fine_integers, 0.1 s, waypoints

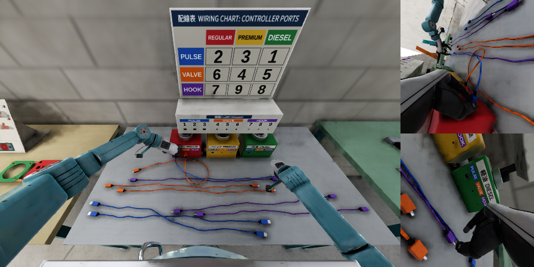R 428 -381 49, 1 -42 -91, 100 1 1, 13, tips 15 27 124, 15 66 125, 7 44 74. L 547 135 64, 38 -13 -91, 27 96 -3, 0, tips 20 -38 123, 16 -63 126, 7 -45 62. Base. Head 0 46. Camera 118 0 661, 70 0 -72, 0 -100 0
42829,-38145,4936,19647,19887,-4283,1321,1532,2666,12395,1543,6611,12520,671,4362,7377,54698,13461,6378,3614,27069,-1150,45,2018,-3842,12319,1551,-6272,12626,659,-4504,6235,0,0,0,-5,8026

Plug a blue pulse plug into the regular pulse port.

42811,-38207,3544,19372,19955,-4204,912,1528,2754,12405,1543,6513,12450,627,4347,7356,54740,13621,6340,3566,27036,-1136,0,2003,-3784,12302,1625,-6277,12592,655,-4512,6236,-16,-15,1,-2,8023
